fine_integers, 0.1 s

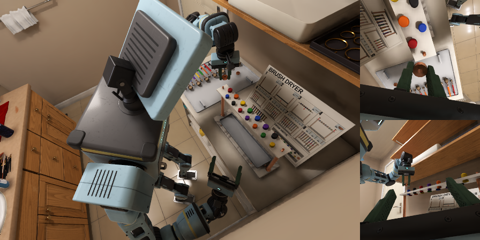R 356 -75 196, 18 71 68, 93 -35 13, 99. L 345 297 321, 1 3 -100, -100 -2 -1, 26. Base. Camera 339 -307 906, -24 51 -82, 97 14 -20
35612,-7484,19552,-7032,-6546,-18600,9950,34477,29706,32087,-22281,21796,210,2582,0,0,0

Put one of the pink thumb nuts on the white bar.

35630,-7451,19549,-7039,-6554,-18598,9950,33993,28576,31987,-23167,21134,125,0,-15,11,0
